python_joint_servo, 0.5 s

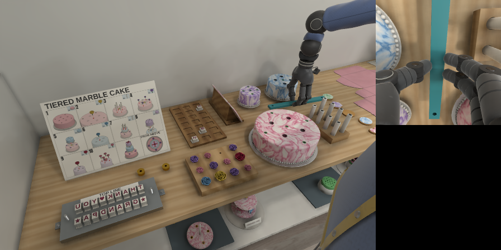R joints 90 103 -113 104 -69 -5 -48, 369 -799 918, -2 2 -100, -75 66 3, 18, tips 0 -23 176, 15 18 178, -15 18 178. Torso joints 855. Camera 244 271 1563, 46 -62 -64, -82 -57 -3
arm.servo_j([1.577, 1.790, -1.978, 1.821, -1.198, -0.083, -0.832])
arm.gripper.move(0.018)
arm.move_thumb(0.000, -0.023, 0.176)
arm.move_index(0.015, 0.018, 0.178)
arm.move_middle(-0.015, 0.018, 0.178)
torso.move(0.855)

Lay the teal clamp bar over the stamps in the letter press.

arm.servo_j([1.620, 1.818, -1.905, 1.864, -1.316, -0.079, -0.810])
arm.gripper.move(0.003)
arm.move_thumb(0.000, 0.004, 0.164)
arm.move_index(0.015, -0.003, 0.169)
arm.move_middle(-0.015, -0.003, 0.168)
